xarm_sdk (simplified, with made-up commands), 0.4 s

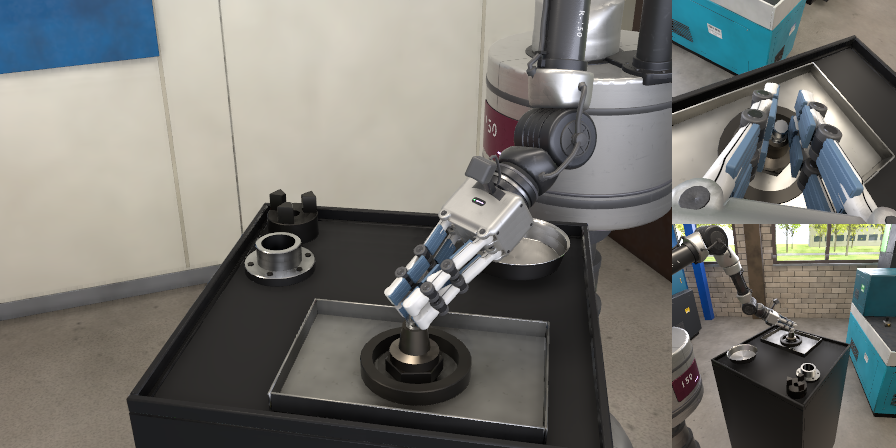R 506 457 1102, 80 27 -54, 32 -95 0, 18. Camera 803 1175 1587, -25 -86 -45, -95 30 -4
arm.set_servo_cartesian([505.8, 456.8, 1102.1, -179.6, -57.5, 18.3])
arm.set_gripper_position(128)

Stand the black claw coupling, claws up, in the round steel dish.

arm.set_servo_cartesian([503.5, 455.7, 1099.4, -179.8, -57.3, 18.4])
arm.set_gripper_position(312)
